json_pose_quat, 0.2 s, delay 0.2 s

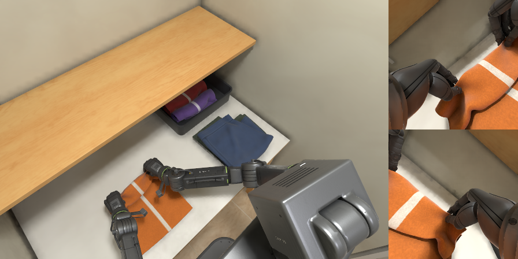R 591 7 60, 45 14 -88, 88 9 46, 0, tips 14 28 104, 18 40 105, 3 39 106, -10 38 102, -23 40 92. L 574 162 60, 44 -15 -89, -89 11 -45, 3, tips 15 -26 104, 18 -43 106, 3 -41 107, -11 -39 103, -23 -40 91. Base. Camera 130 185 1078, 39 -40 -83, -69 -73 3
{"right": {"position": [0.591, 0.007, 0.060], "rotation": [0.126, 0.641, 0.728, 0.208], "gripper": 0.000, "thumb": [0.014, 0.028, 0.104], "index": [0.018, 0.040, 0.105], "middle": [0.003, 0.039, 0.106], "ring": [-0.010, 0.038, 0.102], "little": [-0.023, 0.040, 0.092]}, "left": {"position": [0.574, 0.162, 0.060], "rotation": [0.120, -0.636, 0.734, -0.204], "gripper": 0.003, "thumb": [0.015, -0.026, 0.104], "index": [0.018, -0.043, 0.106], "middle": [0.003, -0.041, 0.107], "ring": [-0.011, -0.039, 0.103], "little": [-0.023, -0.040, 0.091]}, "base": [0.000, 0.000, 0.000]}

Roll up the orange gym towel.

{"right": {"position": [0.565, 0.007, 0.067], "rotation": [0.214, 0.615, 0.691, 0.314], "thumb": [0.019, 0.068, 0.079], "index": [0.014, 0.016, 0.090], "middle": [0.005, 0.027, 0.098], "little": [-0.024, 0.040, 0.092]}, "left": {"position": [0.551, 0.162, 0.067], "rotation": [0.212, -0.612, 0.696, -0.311], "gripper": 0.000, "thumb": [0.019, -0.066, 0.080], "index": [0.014, -0.016, 0.090], "middle": [0.005, -0.026, 0.098], "ring": [-0.010, -0.038, 0.102]}}
